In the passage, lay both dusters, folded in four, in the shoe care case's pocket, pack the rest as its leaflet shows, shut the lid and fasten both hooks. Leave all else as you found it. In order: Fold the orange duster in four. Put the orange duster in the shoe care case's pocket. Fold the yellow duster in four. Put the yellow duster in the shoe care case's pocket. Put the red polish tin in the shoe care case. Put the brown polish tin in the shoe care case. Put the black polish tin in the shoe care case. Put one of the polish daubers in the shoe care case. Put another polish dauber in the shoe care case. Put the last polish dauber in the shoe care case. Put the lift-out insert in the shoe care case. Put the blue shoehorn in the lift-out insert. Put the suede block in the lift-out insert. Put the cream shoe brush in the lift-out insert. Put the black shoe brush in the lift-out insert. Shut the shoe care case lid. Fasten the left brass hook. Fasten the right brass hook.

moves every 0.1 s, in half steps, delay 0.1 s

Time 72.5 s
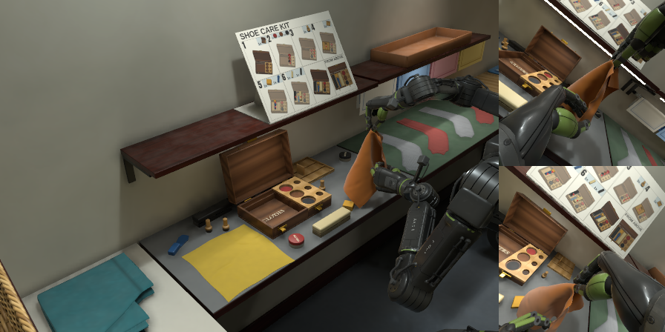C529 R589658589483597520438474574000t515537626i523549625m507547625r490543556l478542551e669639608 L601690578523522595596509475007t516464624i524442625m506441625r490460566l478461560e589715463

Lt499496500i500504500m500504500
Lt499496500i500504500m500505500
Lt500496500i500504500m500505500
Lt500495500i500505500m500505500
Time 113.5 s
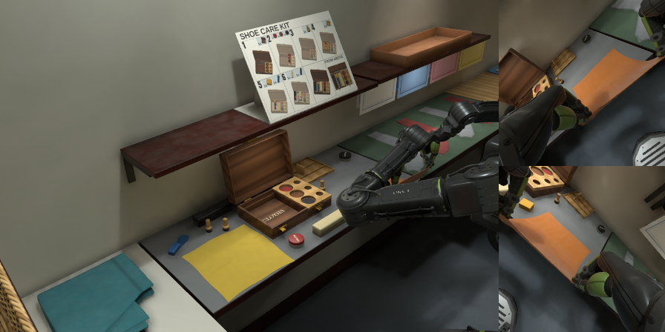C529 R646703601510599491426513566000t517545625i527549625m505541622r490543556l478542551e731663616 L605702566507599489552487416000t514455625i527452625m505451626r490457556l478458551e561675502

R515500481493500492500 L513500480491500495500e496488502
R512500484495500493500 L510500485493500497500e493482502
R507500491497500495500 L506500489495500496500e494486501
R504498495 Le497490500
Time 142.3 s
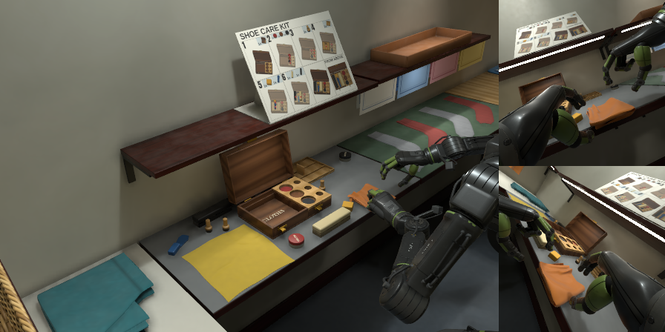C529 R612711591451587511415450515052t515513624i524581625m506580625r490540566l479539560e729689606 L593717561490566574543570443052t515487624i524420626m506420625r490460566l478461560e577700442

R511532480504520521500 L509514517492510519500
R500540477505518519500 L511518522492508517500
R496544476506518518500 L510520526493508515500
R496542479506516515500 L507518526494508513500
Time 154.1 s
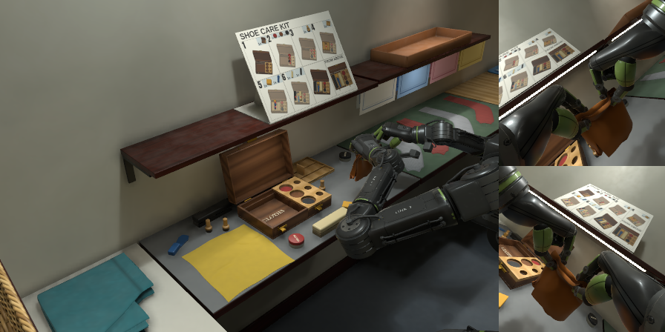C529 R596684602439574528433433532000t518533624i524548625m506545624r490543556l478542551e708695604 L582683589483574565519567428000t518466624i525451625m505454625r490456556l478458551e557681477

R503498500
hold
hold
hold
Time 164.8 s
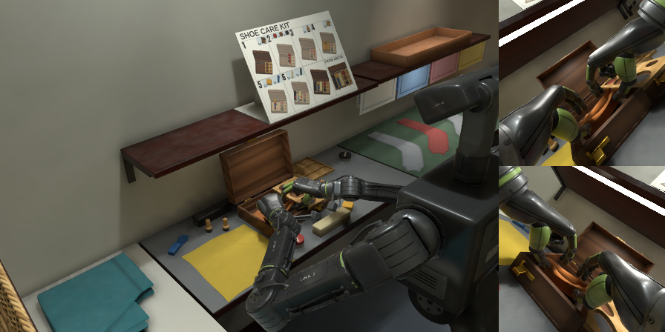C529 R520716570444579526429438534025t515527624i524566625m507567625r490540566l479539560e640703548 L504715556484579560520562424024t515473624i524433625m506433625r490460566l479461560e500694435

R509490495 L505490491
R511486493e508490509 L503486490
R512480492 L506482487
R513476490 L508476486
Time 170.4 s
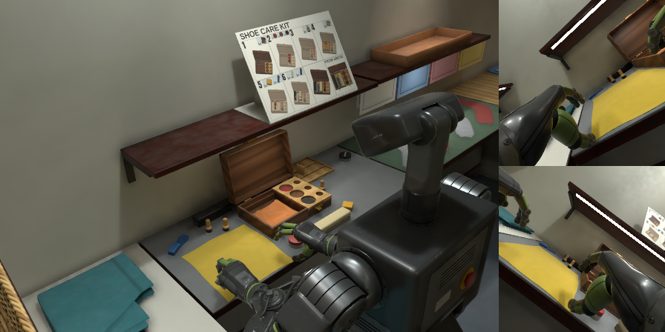C529 R515718513446572544444430545063t515508624i524586625m507586625r490540566l479539560e629717492 L473717477459575551548566442064t515493624i524414625m506414625r490460566l479461560e471700370

R507550498 L500548490499498502500
R503544500 L499546494
R502536501e505502491 L500538497500500500500e504504498
R500530503e501502496 L500530500
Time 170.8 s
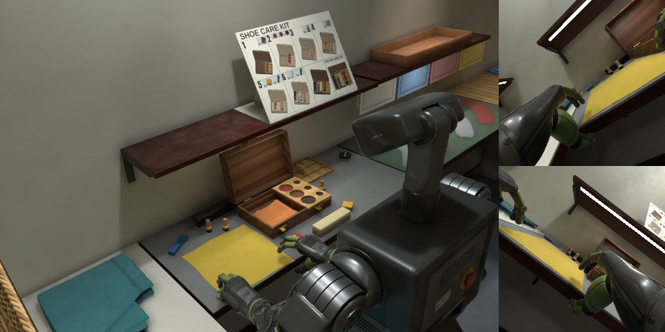C529 R517728512446572544444430545063t515508624i524586625m507586625r490540566l479539560e632718486 L473727475458575550548566442064t515493624i524414625m506414625r490460566l479461560e474702367

R500522503e501502496 L499520502
R500512500e500500497 L502512501
L502504501
hold
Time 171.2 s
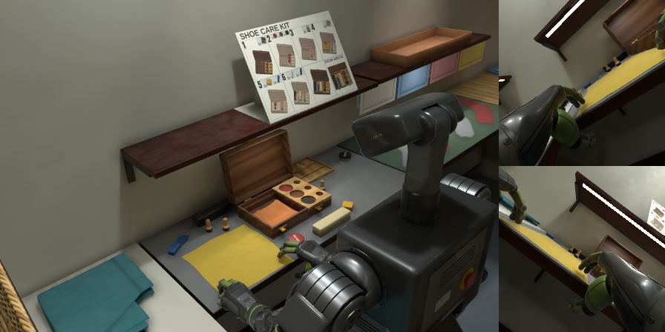C529 R517732512446572544444430545063t515508624i524586625m507586625r490540566l479539560e633718485 L473731475458575550548566442064t515493624i524414625m506414625r490460566l479461560e475703367

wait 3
R500500503
L499500502
hold
hold
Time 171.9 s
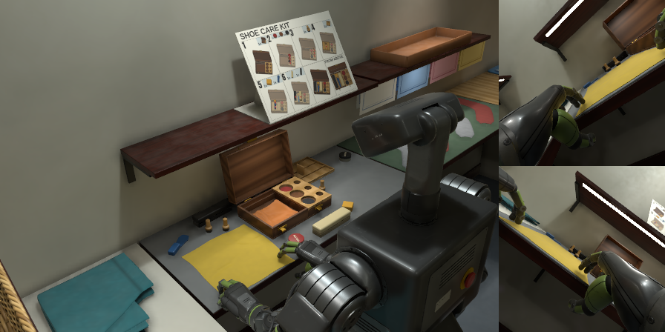C529 R517733512446572544444430545063t515508624i524586625m507586625r490540566l479539560e633718485 L472731475458575550548566442064t515493624i524414625m506414625r490460566l479461560e475703367

hold
R499502502 L503502502
R499506502 L503506502
R501506498 L504508501
R504506495 L507506498
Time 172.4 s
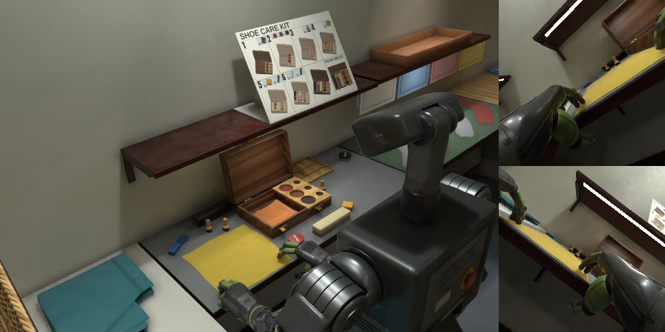C529 R516734512446572544444430545063t515508624i524586625m507586625r490540566l479539560e632718485 L473732476458575550548566442064t515493624i524414625m506414625r490460566l479461560e475703367

R506504492 L509504495
R507500491 L510502490
R509498489 L512502489
R510500488 L512502489i499502500
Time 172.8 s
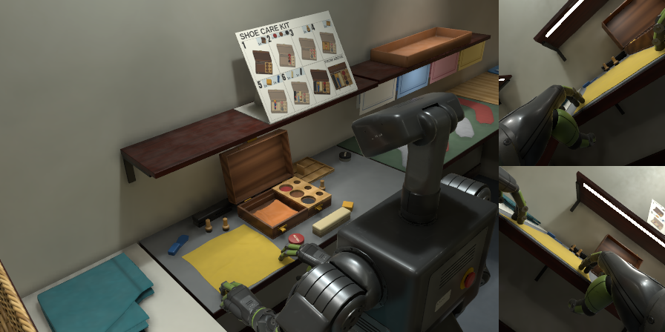C529 R518734511446572544444430545063t515508624i524586625m507586625r490540566l479539560e634719484 L474733474458575551548566442066t515493624i524412625m506411626r490460566l479461560e476704366

R512500489 L513502487m500504499
R512500489 L511500486i499503500
R510500490 L510500488
R509500489 L510502488i500503501m500504500
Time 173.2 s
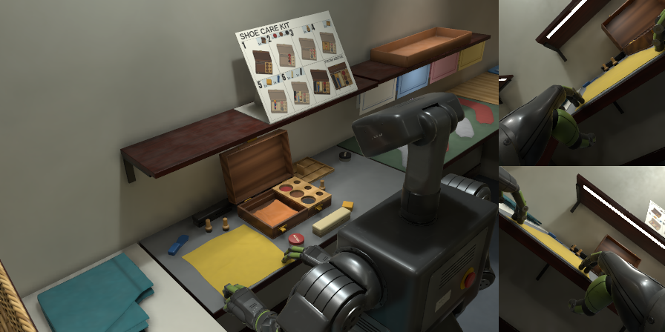C529 R520734508446572544444430545064t515508624i524586625m507586625r490540566l479539560e636718482 L477733472458575551548566442065t515493624i523413625m506413625r490460566l479461560e477703364

R507500491 L509502489i500503501m500504500
R508500493 L507502491i500504500
hold
Li500504500m500504500
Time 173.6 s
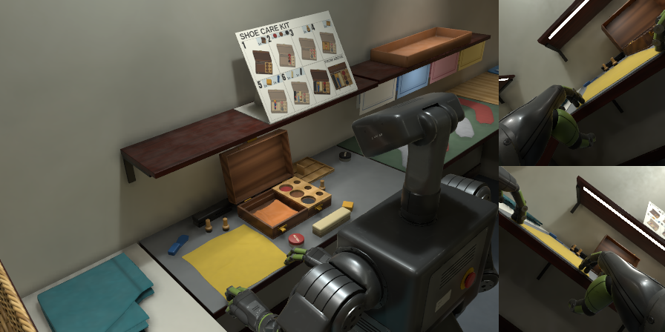C529 R522734506446572544444430545064t515508624i524586625m507587625r490540566l479539560e638718480 L478733470458575551548566442065t515493624i523413626m506413625r490460566l479461560e478703363

Rm499500500
R500498500 Li501504500m500505500
Rt500495500i500505500m499504500 Lt500506500i501498500m500498500
R498494503t500493500i500507500m500507500 L499498502t500507500i501495500m500496500
R495492506 L498492506i500494500m500495500
R492494514500500503500 L492490514502498501500i500495500m500495500
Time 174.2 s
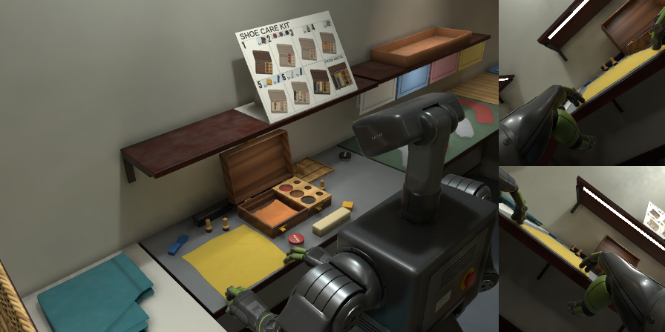C529 R521734506446572544444430545074t515503624i524592625m506592625r490540566l479539560e637718480 L478732470458575550548566442073t515498624i524410626m506410625r490460566l479461560e478703363

R487498520502498504500 L488494521503496502500i499498500m500497500
R484504523505496504500e491498518 L486500527505494504500
R484506523503496505500e491498518 L486504527505494504500
R489510517502496504500 L491508518503496502500
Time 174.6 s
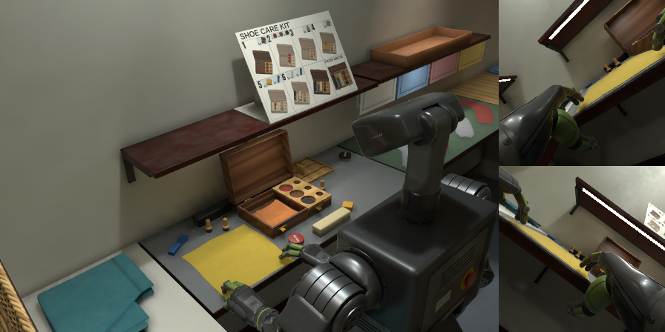C529 R518734510443569544445428542077t515501624i524593625m506594625r490540566l479539560e636718483 L475732475455573551549568446078t515500624i523407625m506407625r490460566l479461560e478705366

R495512509 L497510510502498501500
R500510503502500501500 L500510503
R502508497 L502508497
R505504494 L505504494
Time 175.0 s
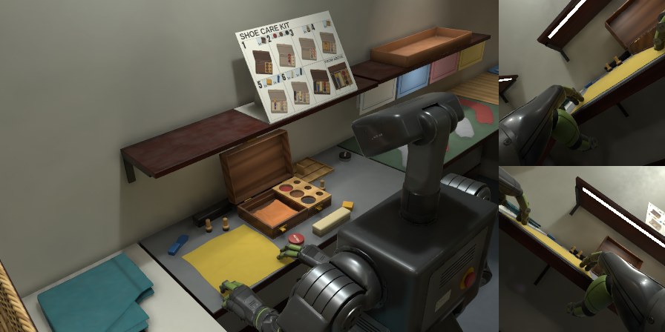C529 R517736512442568544446427541078t515501624i524593625m506594625r490540566l479539560e635718484 L474734476453572551549569447078t515500624i523407625m506406625r490460566l479461560e480707369

R506502492 L506502492
R507502491i499498500m500498500 L509502492m500502500
R507500491 L509502492i500502500m500503500
R508500493m501497500 L508500493e498498499
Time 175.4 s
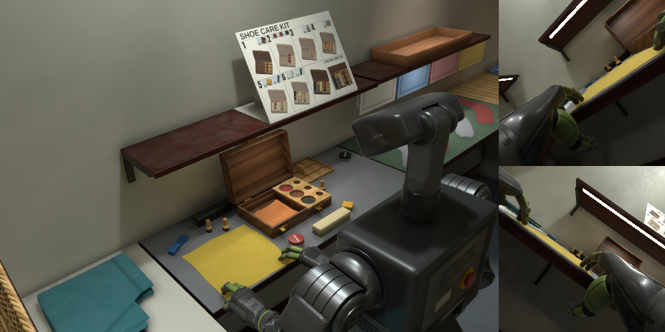C529 R518737510441568544446426541079t515501624i524595625m506595625r490540566l479539560e636718482 L476734475453572551549569447080t515500624i523405625m506404625r490460566l479461560e480707367

R505500497 L505500494m500504500e497498500
Ri500497501m500496501
R501500498m500496500 Li500503500
Lm499505500
Rm500496500
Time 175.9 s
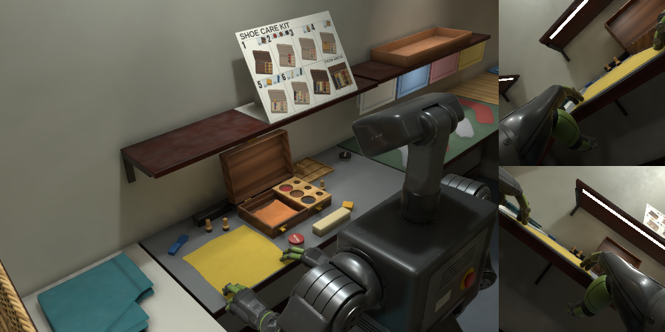C529 R519736510441568545446426541079t515501624i523594625m507594625r490540566l479539560e637718482 L477734474453572551549570447079t515500624i524406625m507405625r490460566l479461560e480707367

Ri500497500m500496500 L501502498
R502502497i501496500 L502502497i500503501m500505500
R505502494 L505502494
R506502492 L507502491
R506502492m500495500 L507502491m500506500
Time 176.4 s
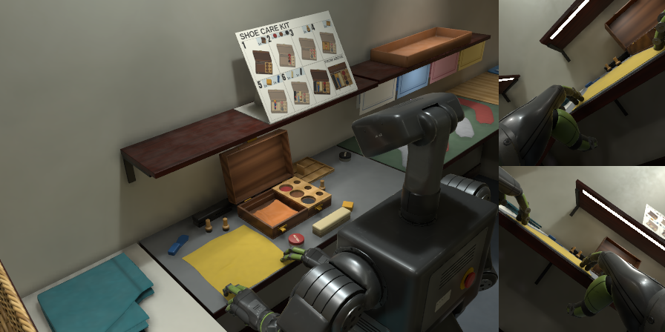C529 R520736509441568545446426541078t515501624i524594625m507594625r490540566l479539560e637718481 L477734473453572551549570447079t515500624i524406625m506405625r490460566l479461560e480707367

R507502491 L509502492
R509502492 L509502492i500504500
R509504492i499496501m499495500 L509502489
R506504492 L509502489
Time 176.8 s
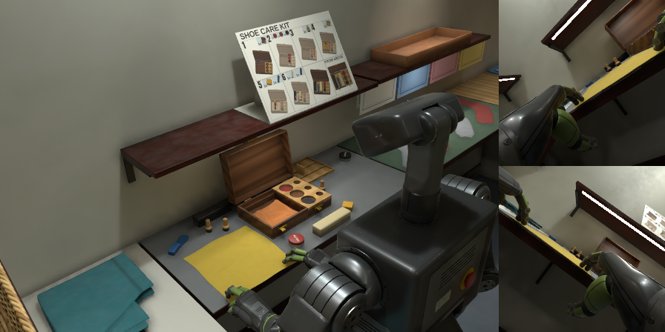C529 R521736507441568545446426541078t515501624i524594625m507594625r490540566l479539560e639718480 L479734471453572552549570447078t515500624i524407625m506406625r490460566l479461560e481707365

R506504492 L509504492
R506504492 L508504493
Li500504501
Ri500494501m500494500 Lm500506500
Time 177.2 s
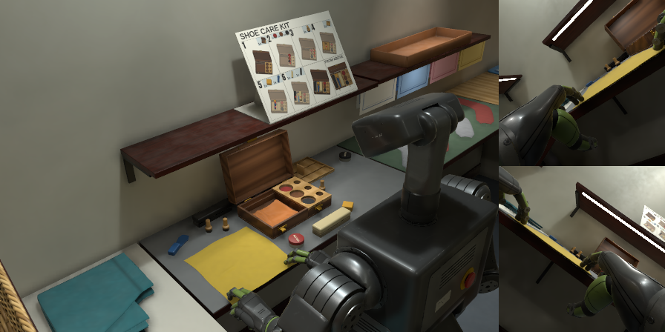C529 R522737506441567545446426541079t515501624i523595625m506595625r490540566l479539560e640718479 L480734470453572552549570447079t515500624i524406625m506406625r490460566l479461560e481707364

hold
Ri500494500
Rt500508501i500499500m501497500 Lt500493500i500508500m500503500
R504502495t500505501m501498500 L502502497t500487500i500512500m500501500
R505502494t500510501i500496501m500495500r500500499l500501499 L504502495t500497500i500501500m500502500
R504494495t500503500i500488500m500499500r500500501l500501500 L505496497t500493501i499506501m500508500r500500499l500500499
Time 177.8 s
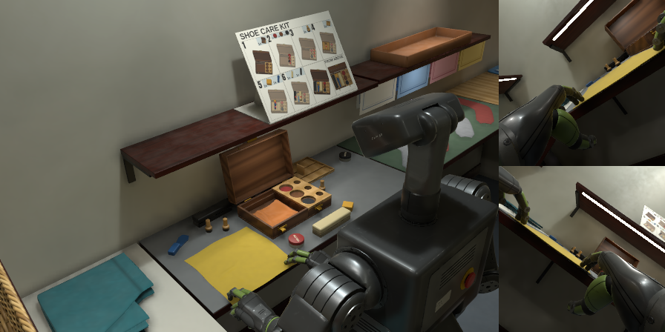C529 R523737506441568545446426541075t515505625i523596625m506595625r490540566l479539560e640718479 L480734470453572552549570448071t515493624i524408625m506406625r490460566l479461560e482707364

R501488498m500499500 L504488498t501487499i499511500m500512499r500500497l500500497
R499484502t500501500i500489500m500501500r500500501l500500501 L499484502t501481498i499513500m500514499l501500497
R495482506t500502500 L495484503t500500499i500503499m500505500r500500502l501500501
R490484510498502499500i500497500 L490486510t499503501i500501500
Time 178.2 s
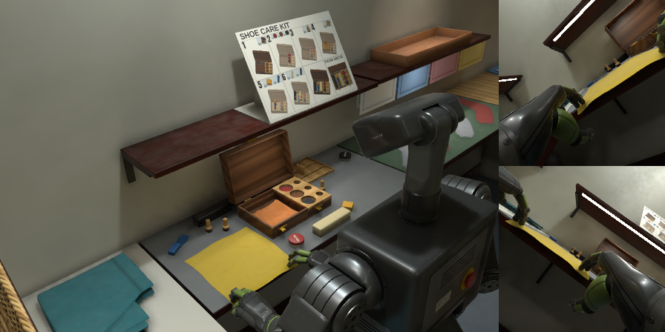C529 R523735505442568544446427541065t515509625i523584625m506594625r490540566l479540560e640717479 L481732469453572551549569447047t516480624i523417625m506417624r490460563l479461557e481706363

R486490512t500502500 L487490513t499509501i500501500m500500501r500500502l500500502
R486492512498504499500t500503500 L486494514r500500501
R487492513t500505500i500497500m500496500r500500499l500500499 L484494513m500502500e490496512
R487490513498502499500t500502500i500499500m500495500 L484494513m500501500e490496512
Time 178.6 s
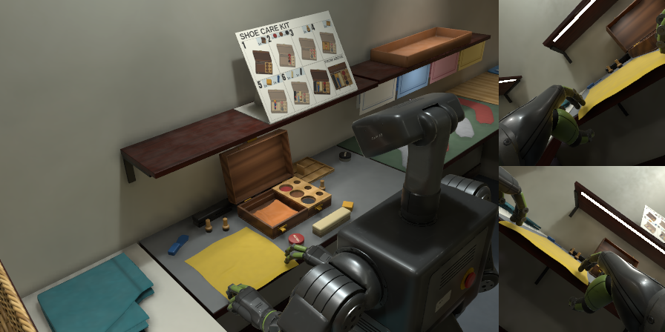C529 R520732507443569545446428543061t515512625i523581625m506595625r490540566l479539560e637718480 L478730471453572551549569447052t515486624i523419625m506419625r490460566l479461559e480706365

R486492512500504497500m500488500 L484494513e491498511
R486492512t500500499m500499500 L487494513e494500511
R487492510498502499500t500509499i500496500m500498500r500500499l500500499 L488494511e494498511
R491492511t499499500i500501500m500495500r500500501l500500501 L488492511
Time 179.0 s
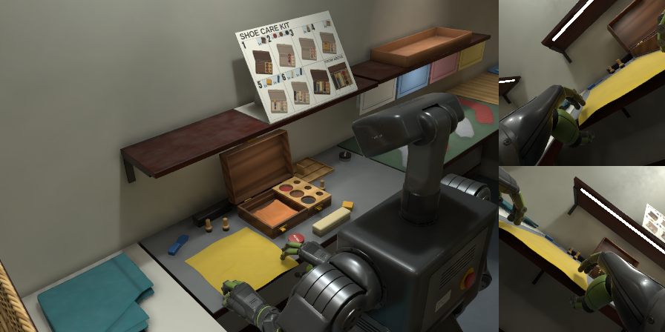C529 R517731510445570546446428544054t516514625i523580625m506586625r490540566l478539559e633719482 L475729474453572551549569447052t515487624i523419625m506420625r490460566l479461560e478706367

R493494509m500495500 L491494511
R494494508t500495500m500495500 L494496508
R496494505t500498500 L496494505
hold
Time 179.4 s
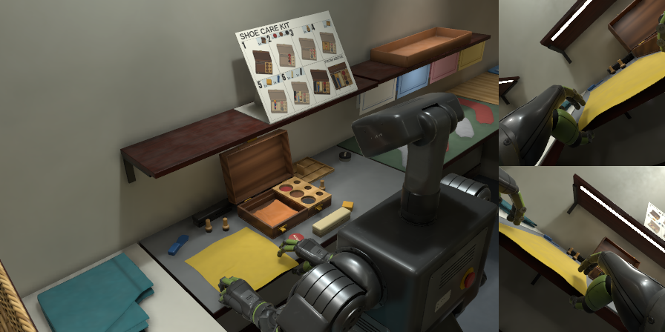C529 R515730512446570546446429545052t515514625i523580625m506582625r490540566l478539560e631720483 L473728476453572551549569447052t515487624i523419625m506420625r490460566l479461560e477705368

hold
hold
Rt500505500i500495500m500495500 Lt500495500i500505500m500505500
R503496500 L501498498
Rt500505500i500495500m500495500 L501496498t500495500i500505500m500505500
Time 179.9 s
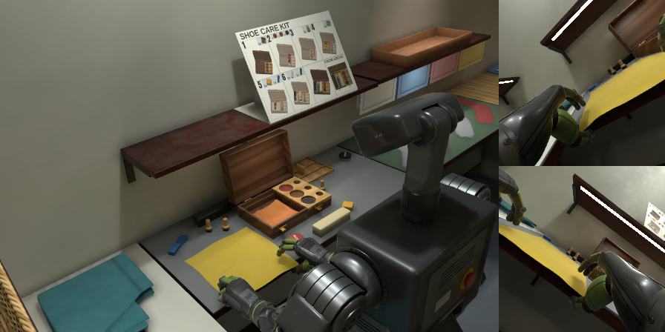C529 R515729512446570546446429545047t515516625i523578626m506578626r490540566l478539560e631720484 L472728476453572551549569447047t515484624i523422625m506422625r490460566l479461560e477705369

R503496500t500504500i500495500m500495500 L503494500t500496500i500505500m500505500
R503496500t500504500i500495500m500495500 Lt500496500i500505500m500505500
R501494498t500504500i500495500m500495500 L501496498t500496500i500505500m500505500
R501496498t500504500i500495500m500495500 L501496498t500496500i500505500m500505500
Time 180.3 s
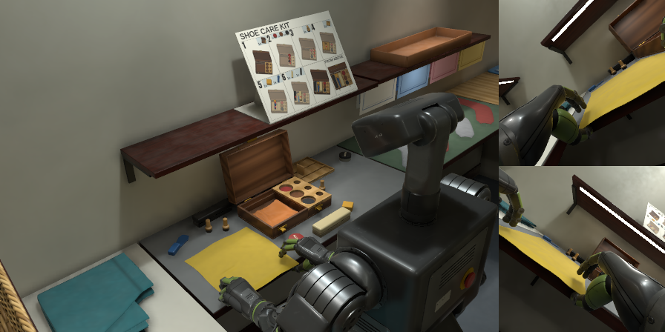C529 R516728512446570545446429545036t515521625i523572626m506572625r490540566l478539560e631719484 L473727476453572551549569447036t515479624i523428625m506429625r490460566l479461560e477705368

R504496498t500505500i500495500m500495500 L502496497t500496500i500505500m500505500
R504496498t500505500i500495500m500495500 L504496498t500495500i500505500m500505500
R504496498t500505500i500495500m500495500 L504496498t500495500i500505500m500505500
R504496498t500505500i500494500m500495500 L504496498t500495500i500505500m500505500
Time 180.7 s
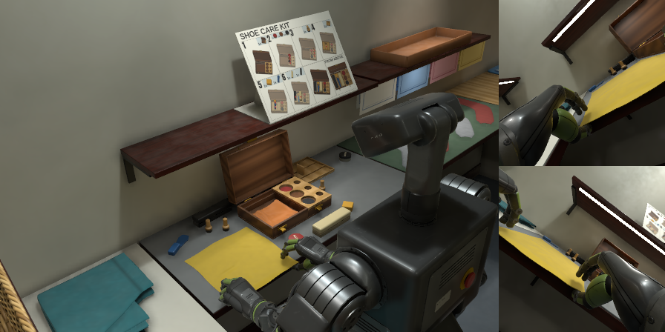C529 R516728511445570546446429545024t515526625i523565626m506566626r490540566l478539560e632719483 L473727475453572551549569447024t515474625i523434625m506435625r490460566l479461560e477705368

R504496498t500505500i500494500m500494500 L502496497t500495500i500505500m500505500
Rt500505500i500494500m500494500 L502496497t500495500i500505500m500505500
R503500500t500505500i500494500m500494500 Lt500495500i500505500m500505500
R504500498t500505500i500494500m500494500 L501498498t500495500i500505500m500505500
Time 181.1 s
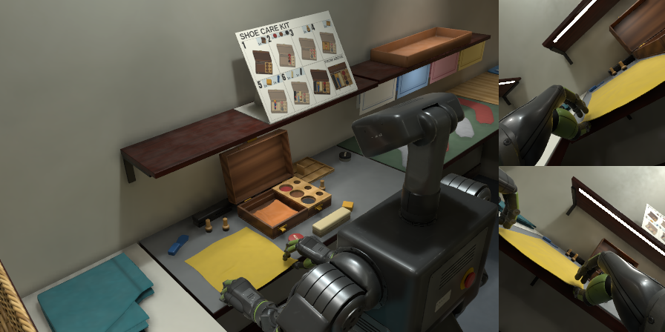C529 R517727511445570546446429545011t515532625i523558626m506558626r490540566l478539560e632719483 L474726475453572551549569447012t515468625i523441626m506441626r490460566l479461560e477705367

R504498498t500506500i500494500m500494500 L503498500t500495500i500505500m500505500
Rt500506499i500494499m500494499e501498506 L503498500t500500499i500506500m500506500
R503498500t500506500i500493499m500494500 L503498500i500506500m500506500
Rt500506500m500495500 L501498498i500506499m500506500
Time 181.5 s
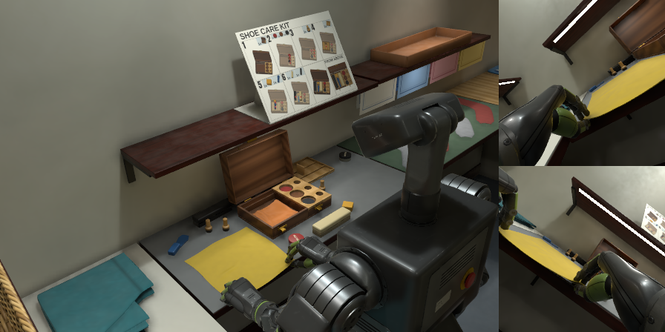C529 R517727511446570546446429545000t516538625i524551626m506551625r490540566l478539560e633719484 L474726475453572551549569447003t515465624i523447626m506448626r490460566l479461560e477705367

R500498500t499507500 Lt500497500i500502499m500501499
Rt500506499i499499500 Lt501489498i499504498m500503497r500500498l500500498
Rt500512496i498495499m500494497r500500498l501500499 Lt501483495i498506497m499506496r500500497
Rt501515494i497493497m499491495r500500497l501500497 Lt502482494i498508497m499508496r500500497l501500497
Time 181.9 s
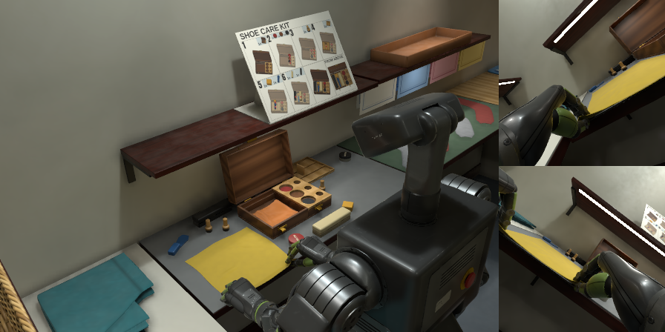C529 R517727510446570546446429545000t515539626i524551626m506550627r490540566l478539560e633719484 L474726474453572551549569447000t516463624i524450625m506451624r490460565l479461559e477705367

Rt501513495i498494498m499493496 Lr500500497
Rr500500497l501500497 Lt501483493i497509496r500500497l501499498
Rt501513496r500500497 Lt501482493m499507496r500500497l500500498
Rr500500497l500500498 Li497509496r500500497l500500498
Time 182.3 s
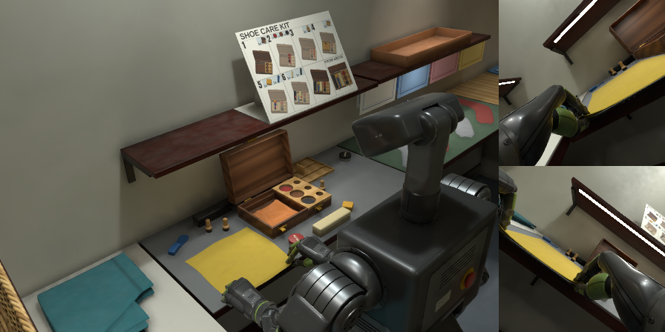C529 R517727510446570546446429545000t515538625i524549625m506549626r490540563l479540556e633719484 L474726474453572551549569447000t516462624i523450625m506453624r490460561l479460556e477705367

R500496500497502498500r500500497l500500498 L502496501497500498500l500500498
R500492500493500492500l500500498 L502492501494500495500i498510496r500499497l500499498
R501488498489500488500r500500497l500501498 L500488500490502490500l500499498
R501484498485500483500t501514496l500501498 L501484498486504486500l500499498
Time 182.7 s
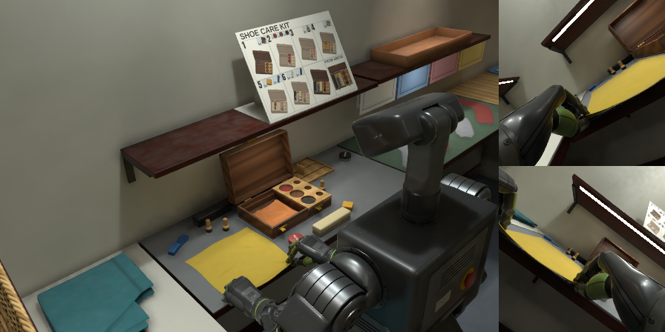C529 R517726510448574543444433548000t515539626i524549625m506549626r491540559l479540554e632719485 L475725474456575549551566445000t516462624i524450625m504454624r490459558l479460553e477705367

R499480494482498481500m499493496r499501498l500501498 L504480498483504483500r500499499
R499478494481498479500t501515495i498494498m499492496 L504478498481504479500l500499499
R501478496479498478500t501516495l500501499 L503478500481506479500r500499499e468476518
R504480495479498478500r500501499 L504478498481506479500r499499499
